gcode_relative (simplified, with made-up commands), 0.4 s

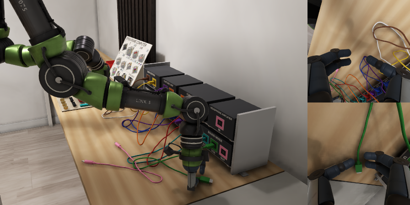R 534 -387 785, 34 21 -92, 63 68 39, 20, tips 0 -17 127, 12 19 130, -12 20 131. L 383 110 896, 2 -2 -100, 87 49 0, 32, tips 0 25 130, 12 -24 131, -12 -24 131. Base. Camera 113 -978 1305, 39 85 -36, 91 -42 0

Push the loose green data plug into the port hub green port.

T1 G91 G1 X1.4 Y0.8 Z2.2 A-12.2 B14.5 C-3.1 S30.2
T1 M100 (thumb) 0.0 -4.1 2.0
T2 G91 G1 X0.1 Y0.2 Z-0.1 A0.0 B0.0 C0.0 S32.1
